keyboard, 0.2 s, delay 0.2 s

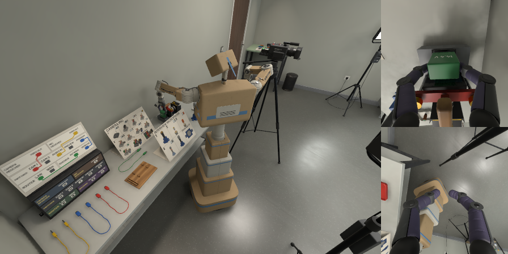R 583 977 1737, 0 100 0, 97 0 -23, 17, tips 0 -17 146, 0 16 146. L -296 1072 1575, 1 100 1, -77 0 63, 51, tips 0 33 145, 0 -35 146. Base. Camera 2033, 0 63 78, 100 0 0

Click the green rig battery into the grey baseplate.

R> x1 L> f6 x15
